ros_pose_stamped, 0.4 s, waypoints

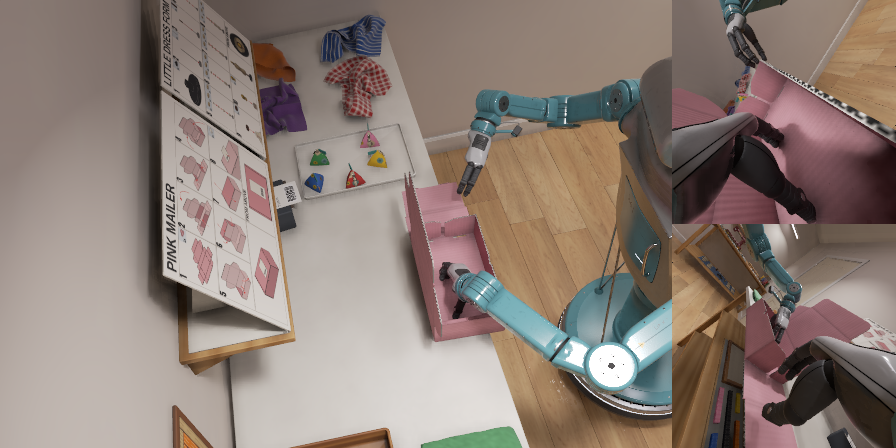R 513 -232 852, 38 27 -89, 37 83 41, 48, tips 15 16 125, 21 78 125, 4 79 125. L 615 46 794, 27 -2 -96, 0 100 -2, 95, tips 13 9 124, 20 -103 125, 4 -99 125. Base. Camera 821 821 2213, 3 -59 -80, -98 12 -12
right_pose: {position: {x: 0.5127, y: -0.2320, z: 0.8523}, orientation: {x: 0.229, y: 0.944, z: 0.180, w: 0.158}}
right_gripper: {position: 0.0479}
right_thumb: {thumb_x: 0.0149, thumb_y: 0.0156, thumb_z: 0.1245}
right_index: {index_x: 0.0211, index_y: 0.0780, index_z: 0.1254}
right_middle: {middle_x: 0.0042, middle_y: 0.0791, middle_z: 0.1253}
left_pose: {position: {x: 0.6145, y: 0.0463, z: 0.7943}, orientation: {x: 0.001, y: 0.990, z: -0.010, w: 0.138}}
left_gripper: {position: 0.0949}
left_thumb: {thumb_x: 0.0133, thumb_y: 0.0088, thumb_z: 0.1239}
left_index: {index_x: 0.0197, index_y: -0.1033, index_z: 0.1249}
left_middle: {middle_x: 0.0042, middle_y: -0.0988, middle_z: 0.1254}
base: {forward: 0.0000, left: 0.0000, turn_left: 0.000}

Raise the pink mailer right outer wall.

right_pose: {position: {x: 0.4841, y: -0.2473, z: 0.8212}, orientation: {x: 0.075, y: 0.948, z: 0.117, w: 0.285}}
right_gripper: {position: 0.0502}
right_thumb: {thumb_x: 0.0150, thumb_y: 0.0139, thumb_z: 0.1245}
right_index: {index_x: 0.0211, index_y: 0.0790, index_z: 0.1253}
right_middle: {middle_x: 0.0043, middle_y: 0.0799, middle_z: 0.1253}
left_pose: {position: {x: 0.6149, y: 0.0483, z: 0.7822}, orientation: {x: 0.002, y: 0.991, z: -0.007, w: 0.133}}
left_gripper: {position: 0.0811}
left_thumb: {thumb_x: 0.0153, thumb_y: 0.0054, thumb_z: 0.1247}
left_index: {index_x: 0.0207, index_y: -0.1005, index_z: 0.1262}
left_middle: {middle_x: 0.0042, middle_y: -0.1001, middle_z: 0.1254}
base: {forward: 0.0000, left: -0.0001, turn_left: 0.000}
